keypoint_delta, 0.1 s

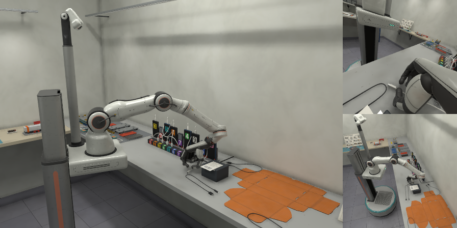R 111 734 1581, -20 95 -25, -88 -6 47, 4, tips 25 48 154, 25 85 157, 9 62 105, -14 57 94, -31 55 85. Base. Camera 1538, 0 24 97, 100 1 0

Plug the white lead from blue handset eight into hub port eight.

R506504493480501516488498512t500500500i500500499m500500500r500501500l500500500 B500500500
